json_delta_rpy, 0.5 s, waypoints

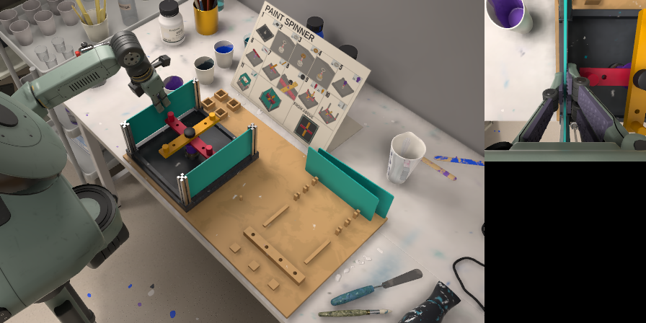R 587 304 148, 26 3 -96, 8 -100 -1, 2. Camera 146 -634 1195, 37 48 -80, 78 -62 -1

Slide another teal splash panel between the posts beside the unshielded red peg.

{"arm": {"position": {"x": 0.0, "y": 0.0, "z": -12.0}, "rotation": {"roll": 0.1, "pitch": 0.1, "yaw": 0.0}, "grip": 0.14}}
